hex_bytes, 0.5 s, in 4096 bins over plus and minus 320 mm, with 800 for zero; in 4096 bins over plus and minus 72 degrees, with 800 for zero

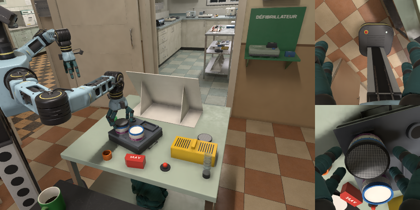R -204 528 835, 2 100 0, 77 -1 63, 73, tips 19 -45 131, 19 45 131, -19 44 131, -19 -44 131. L -535 384 1175, 0 100 0, 58 0 -82, 112, tips 19 66 131, 19 -66 131, -19 -66 131, -19 66 131. Base. Camera 632, -2 47 88, 100 5 0

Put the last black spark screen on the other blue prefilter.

8C97D27048008067565967FF80B7FC800800800800800800800800800800800800800800800000800800800800800800800800800800800800800800800
